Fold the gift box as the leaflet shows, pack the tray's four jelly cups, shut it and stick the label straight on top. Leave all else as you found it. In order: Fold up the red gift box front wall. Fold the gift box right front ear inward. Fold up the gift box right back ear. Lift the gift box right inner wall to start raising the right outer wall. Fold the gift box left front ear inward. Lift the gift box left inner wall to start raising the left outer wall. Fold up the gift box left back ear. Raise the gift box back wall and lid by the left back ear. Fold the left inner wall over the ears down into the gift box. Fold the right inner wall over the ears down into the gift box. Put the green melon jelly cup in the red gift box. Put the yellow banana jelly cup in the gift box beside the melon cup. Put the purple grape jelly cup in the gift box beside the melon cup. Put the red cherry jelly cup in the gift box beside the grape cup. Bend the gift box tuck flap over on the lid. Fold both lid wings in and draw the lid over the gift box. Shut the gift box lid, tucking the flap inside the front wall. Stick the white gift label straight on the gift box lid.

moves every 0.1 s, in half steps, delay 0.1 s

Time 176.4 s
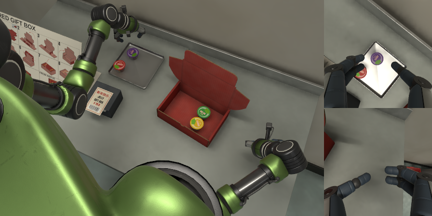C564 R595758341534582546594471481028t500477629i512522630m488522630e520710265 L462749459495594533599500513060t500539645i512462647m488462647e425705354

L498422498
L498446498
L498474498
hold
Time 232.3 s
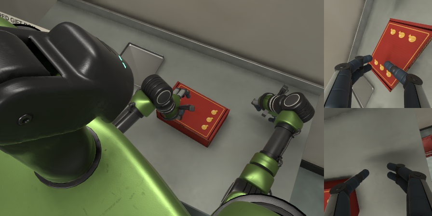C564 R597758373515597521580500440040t500471645i512528646m488528646e554702279 L519743376542571556495564423026t500522646i512479647m488479646e432710302

hold
R468490501499498506500 L464510525502504500500
R433482506497494512500 L425520550504506500500
R407476508497492516500 L396526565506510501500
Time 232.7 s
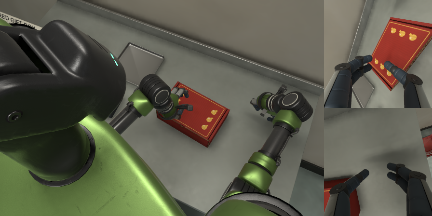C564 R595758373515597521580501441040t500471645i512528646m488528646e553703279 L517744377543571556495564423026t500522646i512479647m488479646e432710302

R401474511497492516500 L386526564506512501500
R401474511497492516500 L380526558506514499500
R403476509495492516500 L379524551508514497500
R403476509494492518500 L376520541510516495500
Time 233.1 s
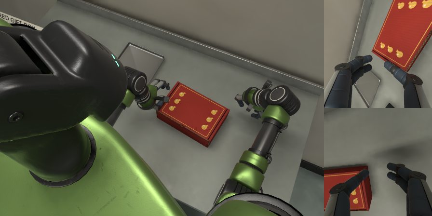C564 R578753375504598519583507444040t500471645i512528646m488528646e549704279 L497748389547569555489566426026t500522646i512479647m488479646e434710295

R409478508497494516500 L373518531511516493500
R437484504497496512500 L370514518511516491500
R470490501499498506500 L367512506513516491500
L366508490515516491500
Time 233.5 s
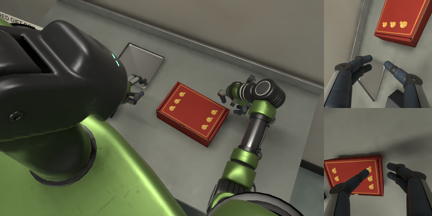C564 R562750377495599516584513447040t500471645i512528646m488528646e545704279 L475752395557563553485571431026t500522646i512479647m488479646e441709291

L370506474517514491500
L375504457519510492500
L381504443519504494500
L388506428520496500500
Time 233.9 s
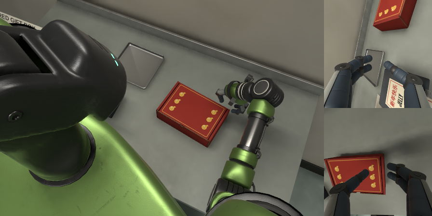C564 R561749377494598516584514448040t500471645i512528646m488528646e545704279 L451753392565554553484579440026t500522646i512479647m488479646e450709293

L397508418522488506500
L410514412521478516500
L424518411522468524500
L443524421521460530500
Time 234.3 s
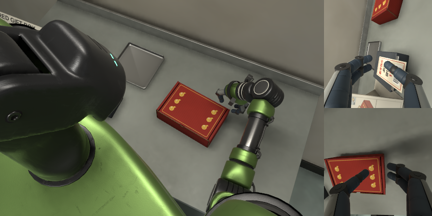C564 R561749377494598516584514448040t500471645i512528646m488528646e545704279 L432754379561547564486586450026t500522646i512479647m488479646e462707292

L458524434519460530500
R500500498 L476516458512472521500
hold
hold
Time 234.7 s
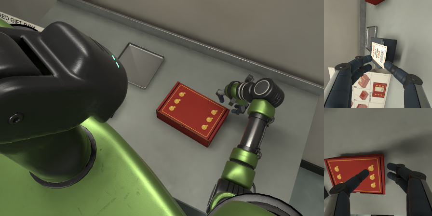C564 R561749377494598516584514448040t500471645i512528646m488528646e545704279 L423758367538546580482589457026t500522646i512479647m488479646e481701293

hold
hold
L501520508500498500500
L504540520
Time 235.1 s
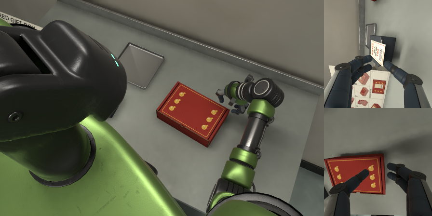C564 R561750377494598516584514448040t500471645i512528646m488528646e545704279 L422759366535547581481588457026t500522646i512479647m488479646e482700293

L507550529500498500500
L509548535
L512534541
L516520546
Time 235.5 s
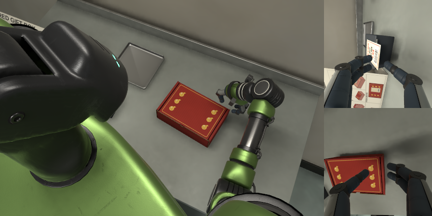C564 R561750377494598516584514448040t500471645i512528646m488528646e545704279 L424766371535547581482588457026t500522646i512479647m488479646e478702289

L513508533
hold
hold
hold
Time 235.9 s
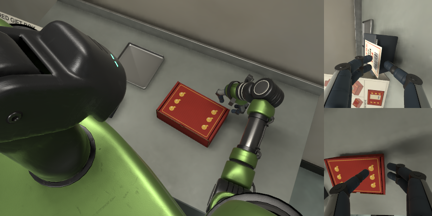C564 R561750377494598516584514448040t500471645i512528646m488528646e545704279 L426769378534547581482588457026t500522646i512479647m488479646e472703285

L500498498
hold
Lt500495500i500505500m500504500
hold
Lt500495500i500506500m500504500
Lt500495500i500506500m500504500
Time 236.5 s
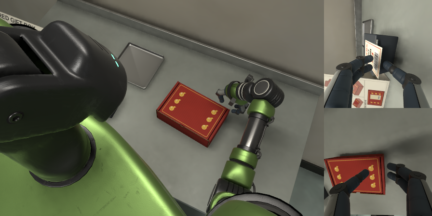C564 R561750377494598516584514448040t500471645i512528646m488528646e545704279 L426769378534547581482588457020t500519646i512482647m488482646e472703285

Lt500495500i500506500m500504500
Lt500495500i500506500m500504500
Lt500495500i500506500m500504500
Lt500495500i500506500m500504500
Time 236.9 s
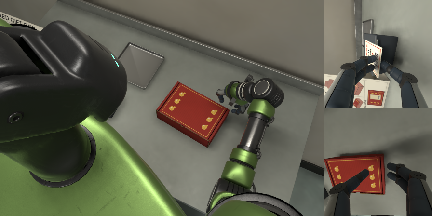C564 R561750377494598516584514448040t500471645i512528646m488528646e545704279 L426769378534547581482588457009t500513646i512489647m488486646e472703285

Lt500495500i500506500m500504500
Lt500495500i500501499m500504500
Lt500500499m500505501
Lt500500499m500505500
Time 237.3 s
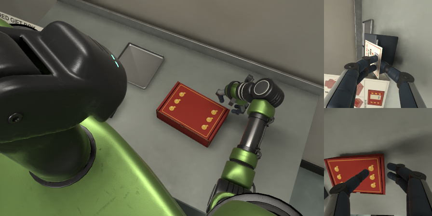C564 R561750377494598516584514448040t500471645i512528646m488528646e545704279 L426769378534547581482588457001t500509646i512492648m488490646e472703285

Lt500496499i500504499m500501500
Lt500492497i500506498m500502498
Lt500491497
Lm500504498
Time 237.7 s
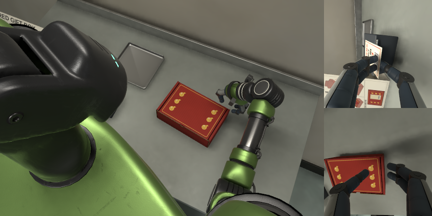C564 R561750377494598516584514448040t500471645i512528646m488528646e545704279 L426769378534547581482588457000t500509646i512492647m488491647e472703285

Li500506498
Lt500494498m500505498
hold
hold
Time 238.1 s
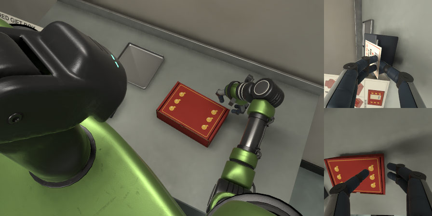C564 R561750377494598516584514448040t500471645i512528646m488528646e545704279 L426769378534547581482588457000t500507646i512492647m488491647e472703285

hold
hold
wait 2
L498488496
L497466490
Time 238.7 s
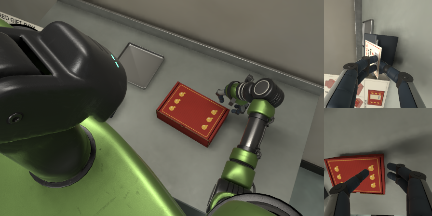C564 R561750377494598516584514448040t500471645i512528646m488528646e545704279 L426769378534547581482588457000t500507646i512492647m488491647e472703285

L494446481
L488438473
L487436469
L487438469
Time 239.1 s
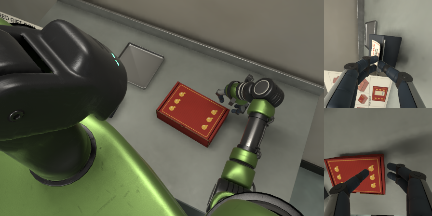C564 R561750377494598516584514448040t500471645i512528646m488528646e545704279 L425761375534547581482588457000t500506645i512493647m488492646e476701286

L487440469
L487440471
L499452492497504492500
L519474532490512475500
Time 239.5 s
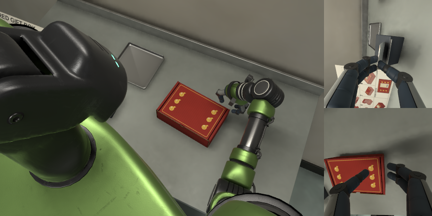C564 R561750377494598516584514448040t500471645i512528646m488528646e545704279 L423750370534547581482588457000t500506645i512493647m488492646e481700289

L542494566487520463500
L561502584484524458500
L579500585483526460500
L593498579485526465500
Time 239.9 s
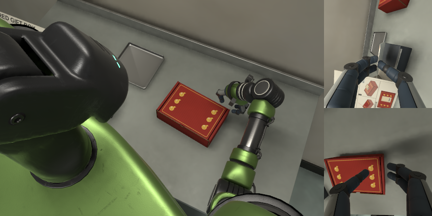C564 R561749377494598516584514448040t500471645i512528646m488528646e545704279 L429747378550545574494587452000t500506645i512493647m488492646e468705289

L605494566488526473500
L614490554492524481500
L619486541493520489500
L622486529494518497500
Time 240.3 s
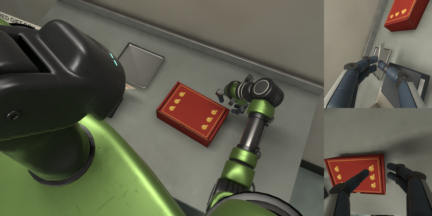C564 R561750377494598516584514448040t500471645i512528646m488528646e545704279 L448746391568540561500583445000t500506645i512493647m488492646e453709292

L625484517496516504500
L626484507499514508500t500496498m500505497
L627484497501510512500
L628486487501508516500
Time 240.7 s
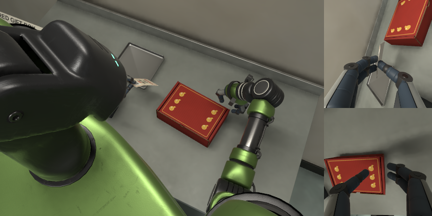C564 R561750377494598516584514448040t500471645i512528646m488528646e545704279 L470744396574543552494581442000t500506645i512493647m488492646e446709292

L628486479502506518500
L627488471506502521500
L626492463510498523500
L623496455512496523500
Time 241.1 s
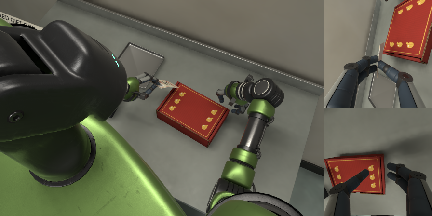C564 R561750377494598516584514448040t500471645i512528646m488528646e545704279 L493742393570551550482581443000t500506645i512493647m488492646e437709291

L619502446516492522500
L616506438520486520500
L609516429525480516500
L601526421531476511500
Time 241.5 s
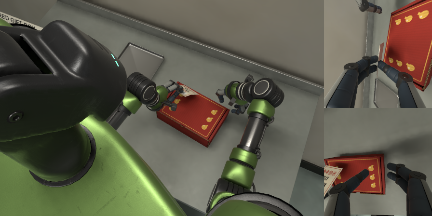C564 R561750377494598516584514448040t500471645i512528646m488528646e545704279 L515742385559555559473582450000t500506645i512493647m488492646e429710297

L579524429528478504500
L544514454
L516504481
hold
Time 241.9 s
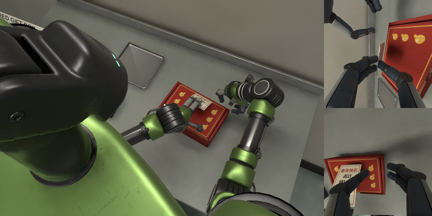C564 R561750377494598516584514448040t500471645i512528646m488528646e545704279 L530746373547547574475588460000t500506645i512493647m488492646e428710305

L498498498500500500500
hold
hold
L500500498
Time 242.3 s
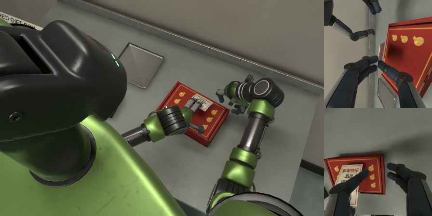C564 R561750377494598516584514448040t500471645i512528646m488528646e545704279 L530746373547547575475588460000t500506645i512493647m488492646e428710306

L498512498
L492536497498500502500
L487554493493500505500
L483560484487500507500
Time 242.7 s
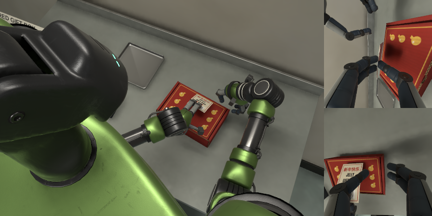C564 R561750377494598516584514448040t500471645i512528646m488528646e545704279 L529750373547548574474588459000t500506645i512493647m488492646e428710306

L484560478483500511500
L484560476479500512500
L490548481483500513500
L493528487489500507500
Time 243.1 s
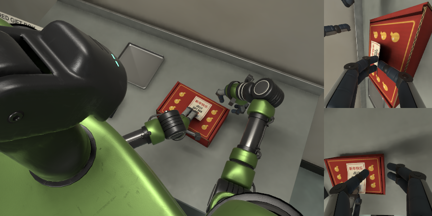C564 R561750377494598516584514448040t500471645i512528646m488528646e545704279 L527762369543559569469581450000t500506645i512493647m488492646e428710305

hold
hold
hold
hold
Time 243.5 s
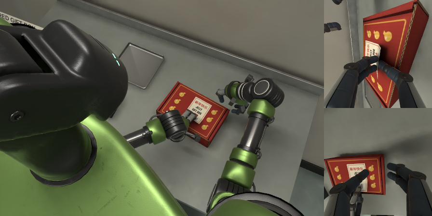C564 R561750377494598516584514448040t500471645i512528646m488528646e545704279 L526764368542561567467579448000t500506645i512493647m488492646e429710306

hold
hold
L500498498
hold
